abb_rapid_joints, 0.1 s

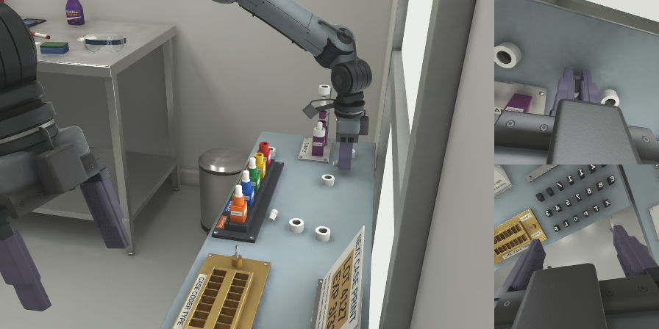R joints -19 -4 4 127 9 -87 -14, 380 -274 271, 34 0 -94, 0 -100 0, 94. L joints 10 31 3 44 -45 -46 46, 385 523 27, 3 1 -100, 33 -95 0, 11. Torso joints 759. Base. Camera 713 -544 586, -43 78 -46, 87 49 1
T_ROB_R: MoveAbsJ [-19.3,-3.8,4.3,126.7,8.6,-87.1,-14.3], vmax, fine, tool0;
T_ROB_R: g_MoveTo 94.0;
T_ROB_L: MoveAbsJ [10.4,31.0,3.2,44.0,-45.3,-46.3,46.3], vmax, fine, tool0;
T_ROB_L: g_MoveTo 10.7;
Set_torso [758.7];
Set_base [0.0,0.0,0.0];

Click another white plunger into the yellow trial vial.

T_ROB_L: MoveAbsJ [-1.3,32.2,7.1,62.2,-45.4,-44.8,52.5], vmax, fine, tool0;
T_ROB_L: g_MoveTo 0.0;
Set_base [0.0,-0.1,0.0];
